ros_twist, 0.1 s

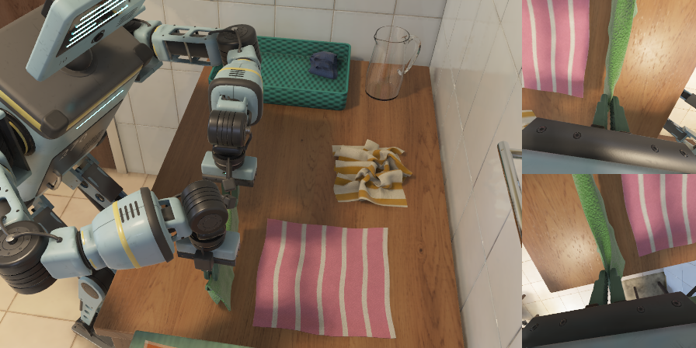R 599 -204 139, -3 4 -100, 96 28 -1, 6. L 538 -17 144, 0 0 -100, -96 -29 0, 6. Base. Camera 970 -714 1021, -33 64 -70, 89 46 0

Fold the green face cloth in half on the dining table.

right_twist: {linear: {x: -0.049, y: -0.019, z: -0.087}, angular: {x: 0.00, y: 0.00, z: 0.00}}
right_gripper: {position: 0.005}
left_twist: {linear: {x: -0.047, y: -0.017, z: -0.091}, angular: {x: 0.00, y: 0.00, z: 0.00}}
left_gripper: {position: 0.006}
cmd_vel: {linear: {x: 0.000, y: 0.000}, angular: {z: 0.00}}
